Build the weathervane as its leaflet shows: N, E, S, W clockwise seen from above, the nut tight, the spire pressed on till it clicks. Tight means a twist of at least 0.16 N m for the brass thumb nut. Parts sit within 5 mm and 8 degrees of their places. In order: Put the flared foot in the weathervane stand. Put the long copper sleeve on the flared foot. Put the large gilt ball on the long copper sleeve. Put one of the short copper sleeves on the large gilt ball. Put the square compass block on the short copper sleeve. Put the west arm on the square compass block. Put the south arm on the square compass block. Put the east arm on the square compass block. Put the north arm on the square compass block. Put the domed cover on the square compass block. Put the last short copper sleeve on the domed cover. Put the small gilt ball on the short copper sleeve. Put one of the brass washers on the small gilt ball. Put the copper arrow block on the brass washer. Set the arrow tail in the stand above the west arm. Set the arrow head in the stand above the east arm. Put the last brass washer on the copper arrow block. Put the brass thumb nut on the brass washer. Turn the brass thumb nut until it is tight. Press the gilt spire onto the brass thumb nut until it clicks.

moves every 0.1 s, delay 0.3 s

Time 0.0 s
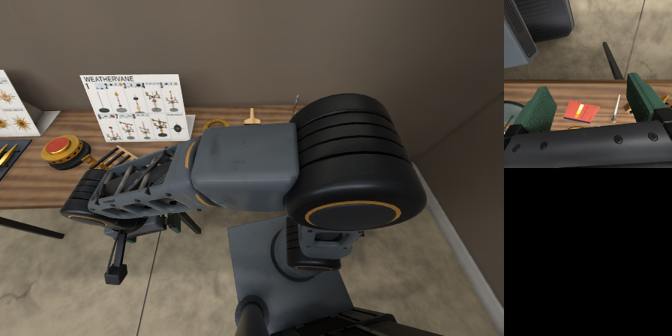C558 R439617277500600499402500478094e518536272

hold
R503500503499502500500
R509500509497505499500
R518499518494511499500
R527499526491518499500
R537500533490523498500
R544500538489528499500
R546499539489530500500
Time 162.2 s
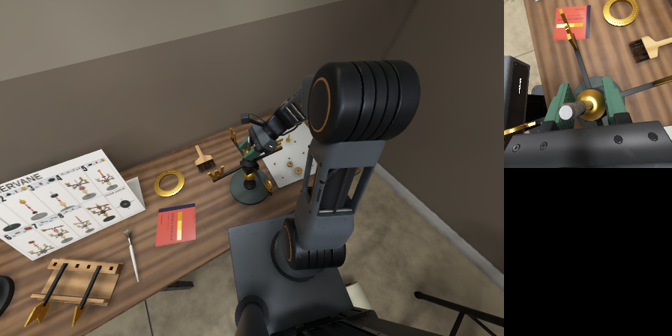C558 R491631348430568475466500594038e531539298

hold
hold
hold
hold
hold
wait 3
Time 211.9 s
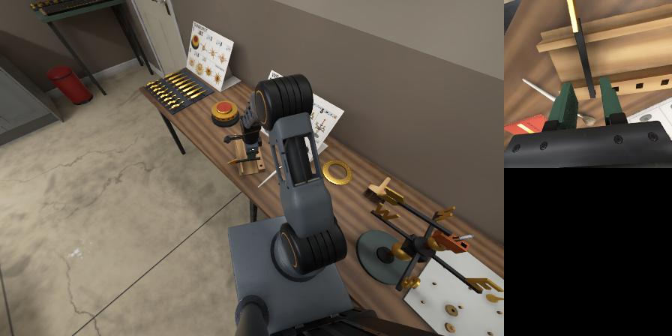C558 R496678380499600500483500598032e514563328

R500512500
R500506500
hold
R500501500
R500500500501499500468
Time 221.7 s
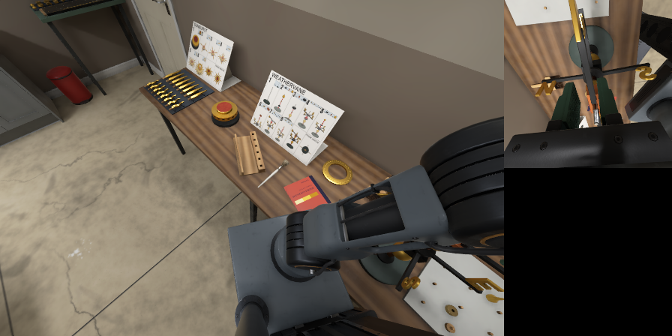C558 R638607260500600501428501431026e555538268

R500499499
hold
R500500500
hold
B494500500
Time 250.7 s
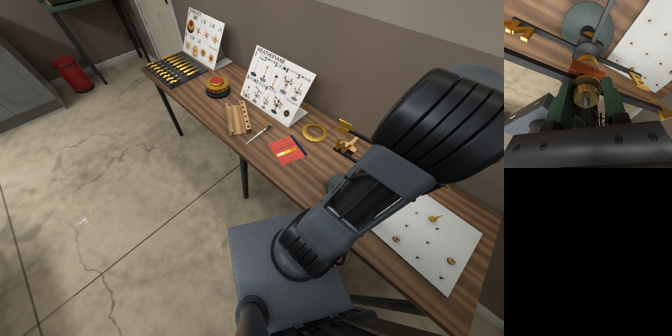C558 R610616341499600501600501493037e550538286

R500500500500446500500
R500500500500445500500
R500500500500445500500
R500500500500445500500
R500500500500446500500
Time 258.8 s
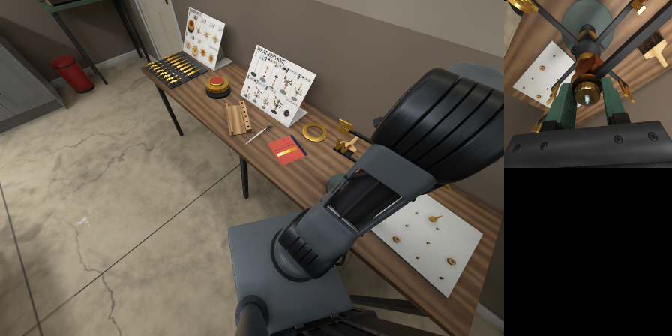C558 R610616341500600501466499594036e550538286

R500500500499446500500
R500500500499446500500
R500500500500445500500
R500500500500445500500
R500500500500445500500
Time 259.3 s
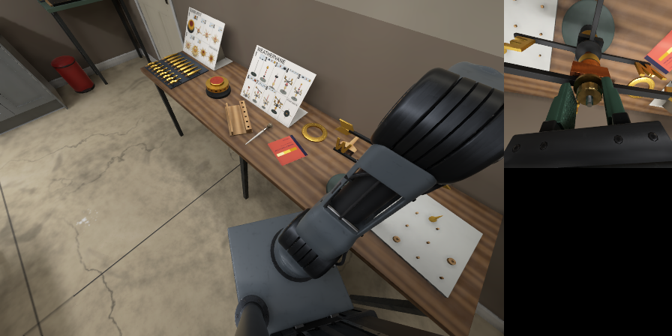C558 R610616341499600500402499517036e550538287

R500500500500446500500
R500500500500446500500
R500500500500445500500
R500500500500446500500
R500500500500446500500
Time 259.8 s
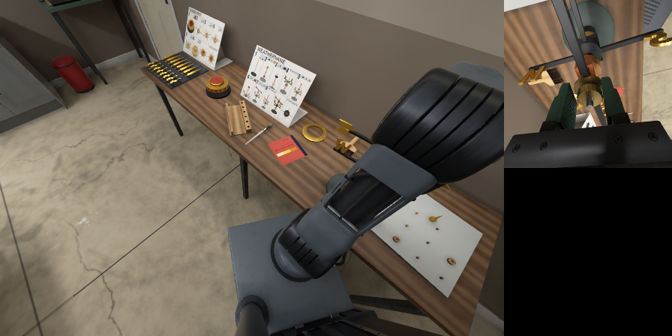C558 R610616341499600500436500423036e550538287

R500500500501445500500
R500500500501448500500
R500499500500469500500
R500499500500490500500
R500500500
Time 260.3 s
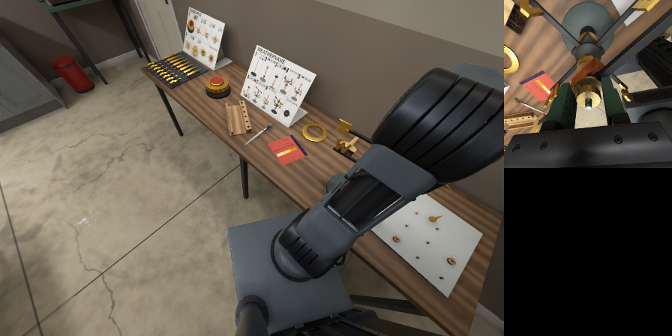C558 R610616341499600501535501406036e550538286

R500500500500500500500
R500500500500500500464
hold
hold
hold
hold
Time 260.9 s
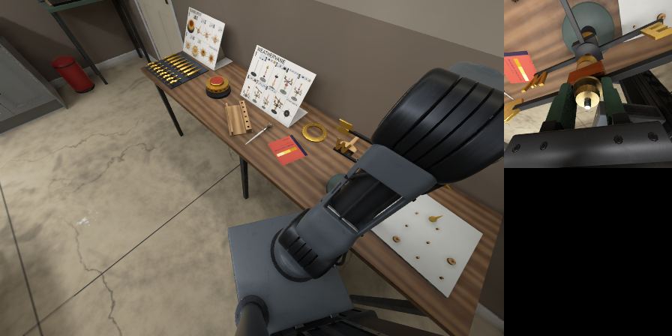C558 R610616341499600501551501414036e550538286

hold
R500500499499504500500
R500500499499523500500
R500500499500544500500
R500500500500553500500
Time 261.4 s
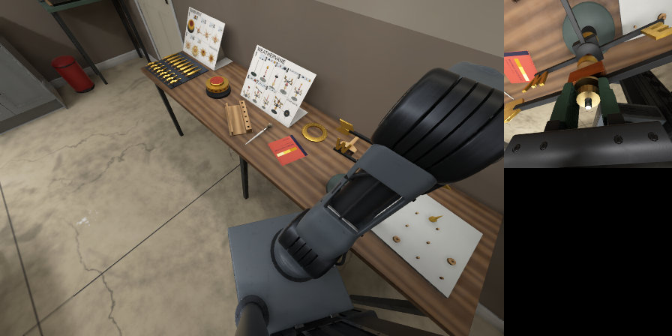C558 R610616341499600501549501413029e550538286

R500500500499555500500
R500500500500554500500
R500500501500555500500
R500500501500555500500
R500500502500554500500
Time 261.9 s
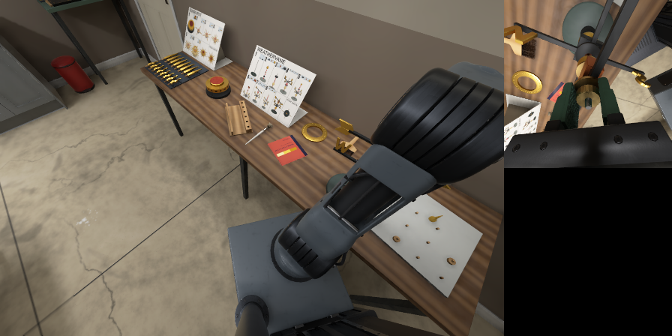C558 R610616341500600501457501410029e550538286

R501500502500555501500
R501500502500554501500
R502500502500555500500
R502500503500555500500
R502500503501555500500
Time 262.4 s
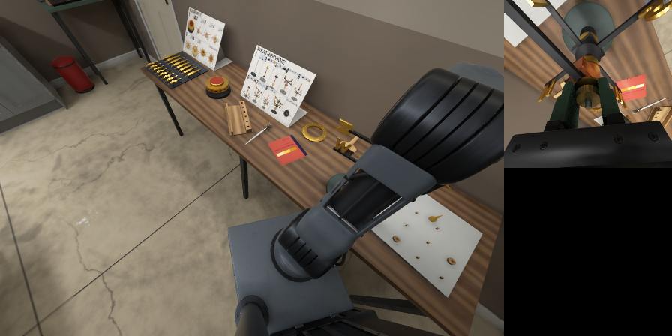C558 R609616341499600500400499492029e550538287

R503500503501555500500
R503499502501555500500
R504499502501555499500
R504499502500554499500
R504499502500555499500
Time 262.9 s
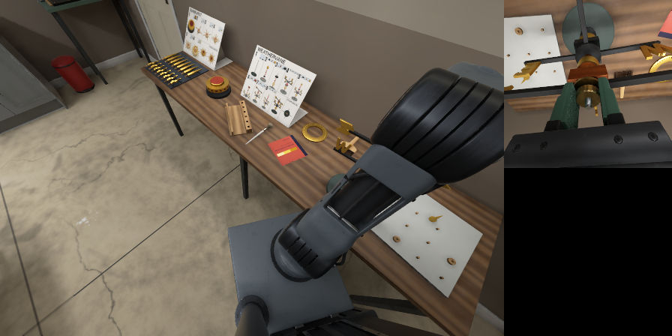C558 R609616341499600500445499583029e550538286

R504499501500555499500
R504499501500554499500
R504499500500555499500
R504499500500555499500
R504499499500555499500
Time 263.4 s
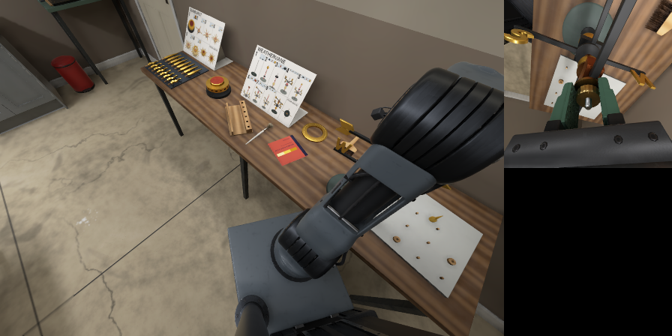C558 R609616341499600501545500589029e550538286

R503499499500555499500
R503499499500554500500
R503499498499555500500
R502499498499555500500
R502499498500551500510
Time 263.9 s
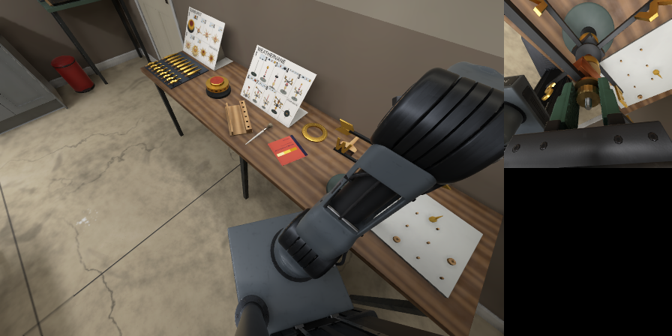C558 R609616342499600501600501505029e550538286

R501499498500531500508
hold
hold
hold
hold
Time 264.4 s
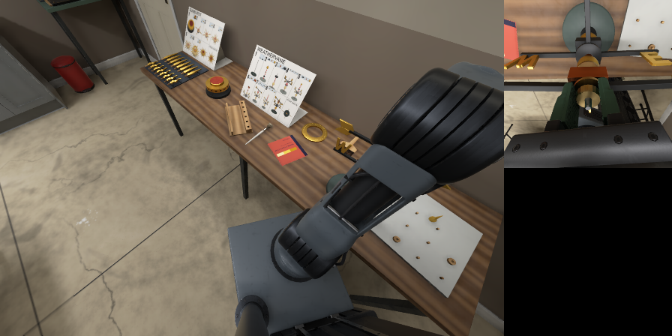C558 R610616341499600501580501439033e550538286

R500500501500496500500
R500500500500477500500
R500500500500456500500
R500500500500447500500
R500500500500446500500
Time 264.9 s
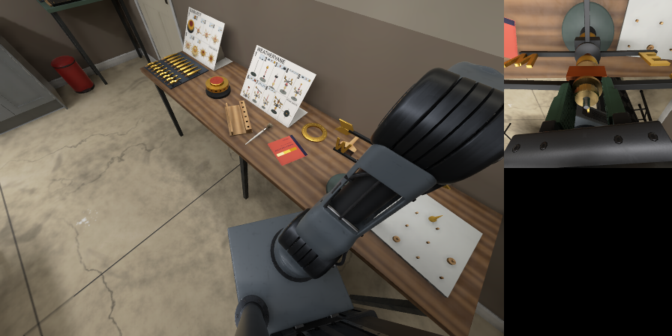C558 R610616341499600501588501452037e550538286

R500500500500445499500
R500500500500445499500
R500500500500445500500
R500500500500446500500
R500500500500446500500
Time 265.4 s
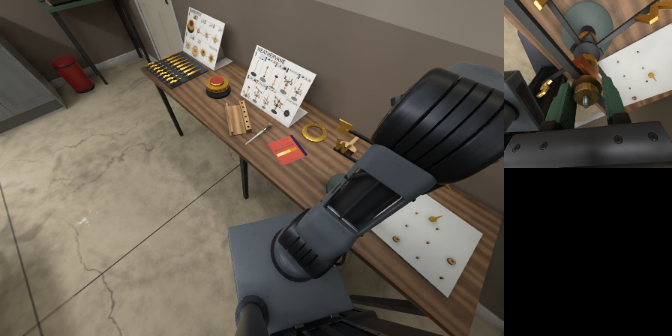C558 R610616341500600501585500552037e550538286

R500499500500446500500
R500500500500445500500
R500500500500445500500
R500500500499445500500
R500500500499445500500
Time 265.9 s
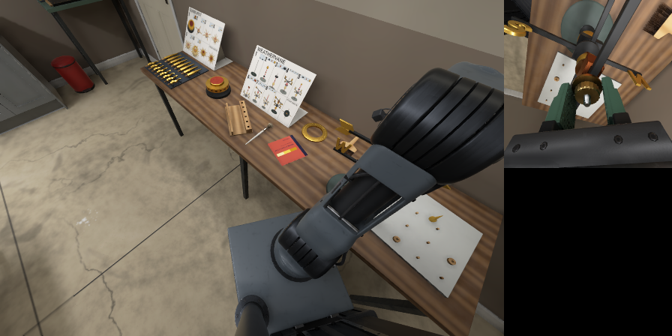C558 R610616341499600501497499600037e550538286

R500500500500445500500
R500500500500446500500
R500500500500446500500
R500500501500445500500
R500500500500446500500
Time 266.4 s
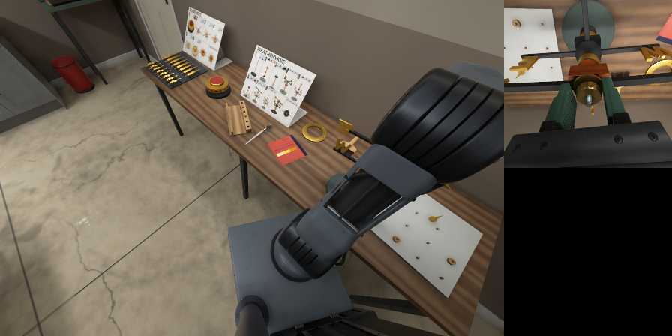C558 R610616341499600501412499547037e550538287

R500500500500445500500
R500500500500445500500
R500500500500445500500
R500500500500446500500
R500500500500446500500
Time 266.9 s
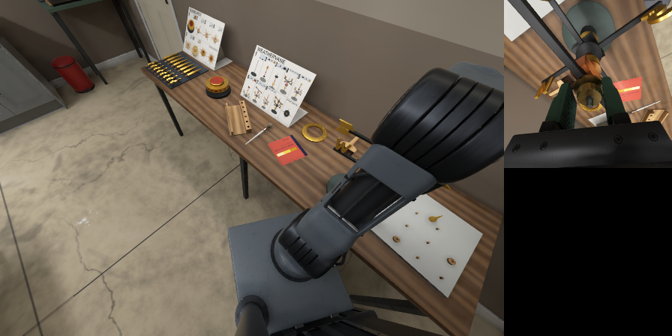C558 R610616341499600501416500446037e550538287

R500500500500445500500
R500499500500445500500
R500499500500445500500
R500500500501449500500
R500500500501469500500
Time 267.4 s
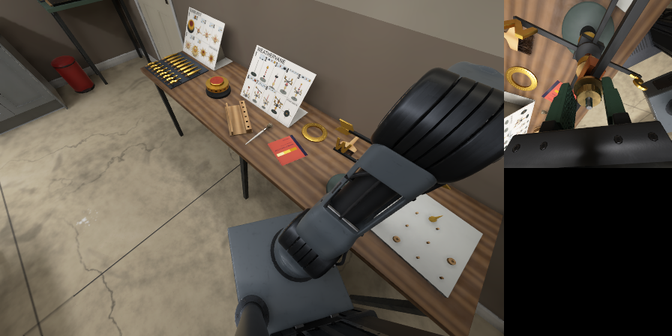C558 R610616341499600500505500400037e550538287

R500500500500490500500
hold
hold
R500500500500500500464
hold
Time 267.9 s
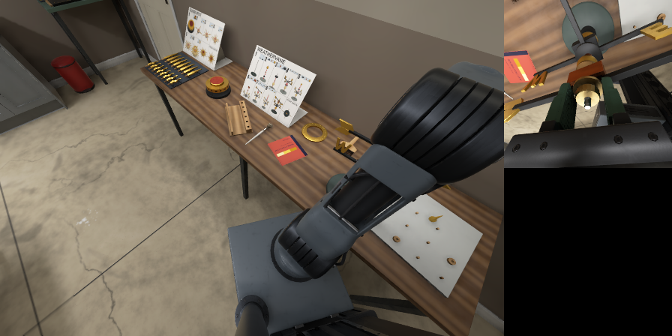C558 R610616341499600501551501414037e550538287

hold
hold
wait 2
R500500499500513500500
R500500499500535500500
R500500500500550500500
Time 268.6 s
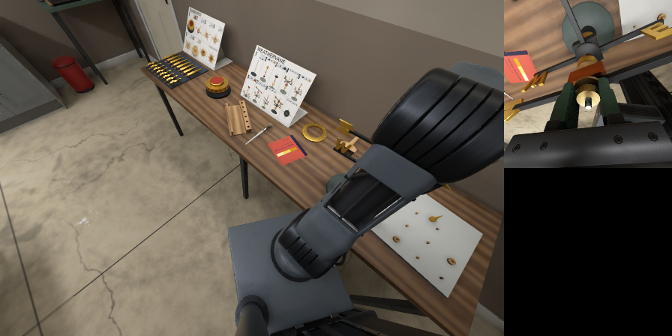C558 R610616342499600501552501414029e550538287

R500500500500554500500
R500500500500554500500
R500500501500555500500
R500500501500555500500
R500500501500555500500
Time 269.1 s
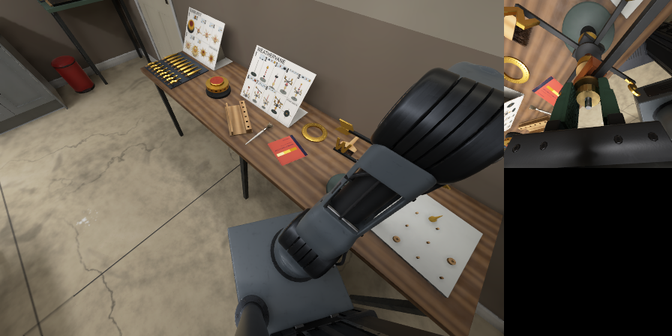C558 R610616341499600501477501403029e550538286

R501500502500554500500
R501500502500554500500
R501499502500555500500
R502499502500555500500
R502499502501555500500
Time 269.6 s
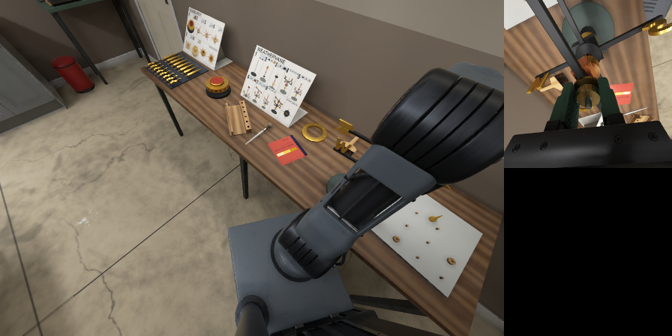C558 R610616341499600501404500472029e550538287

R503499503501554500500
R503499502500554500500
R503499502501555499500
R503499502501555499500
R504499502500554499500
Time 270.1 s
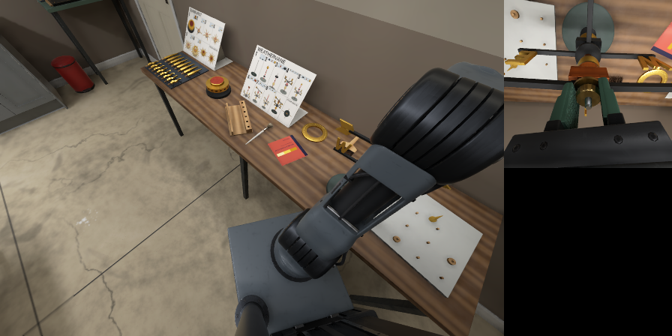C558 R609616341499600500428499570029e550538287

R504499501500555499500
R504499501500555499500
R504499500500555499500
R504499500500554499500
R504499500500555499500
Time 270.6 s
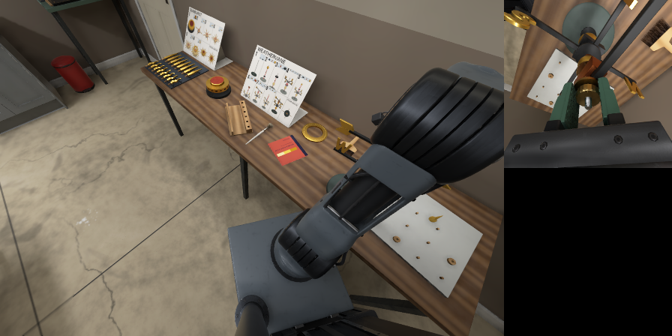C558 R609616341499600501525500597029e550538286

R503499499500555500500
R503499499500555500500
R503499499499554500500
R502499499499554500500
R502499499500555500500
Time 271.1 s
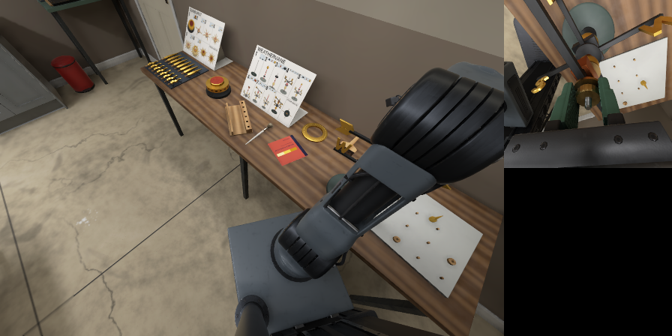C558 R609616342499600501597501526029e550538286

R502499498500542500510
R501499499500520500507
hold
hold
hold
